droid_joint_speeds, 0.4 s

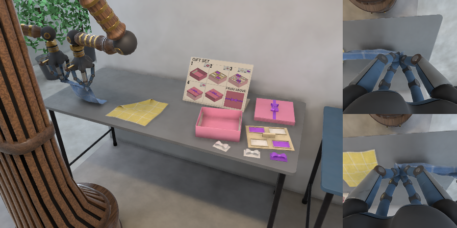R joints 32 35 -108 101 28 -88 37, 430 68 179, 7 1 -100, 74 67 6, 2, tips 0 -12 177, 11 -1 175, 2 10 178, -7 -1 178. L joints 81 53 -131 114 34 -74 7, 440 271 178, 7 0 -100, -67 74 -5, 0, tips 0 8 178, 11 -2 179, 1 -11 177, -9 -1 178. Torso joints 681. Base. Camera -677 -1068 858, 76 39 -52, 45 -89 -3

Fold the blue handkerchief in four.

[-0.05, 0.10, 0.15, 0.49, 0.02, -0.48, 0.16, 1.00, 0.000, 0.000, 0.000, 0.000, 0.000, 0.000, 0.000, 0.000, 0.000, 0.000, 0.000, 0.000, 0.08, 0.19, 0.15, 0.54, 0.06, -0.29, 0.14, 1.00, 0.000, 0.000, 0.000, 0.000, 0.000, 0.000, 0.000, 0.000, 0.000, 0.000, 0.000, 0.000, -0.002, 0.000, 0.000, 0.000]
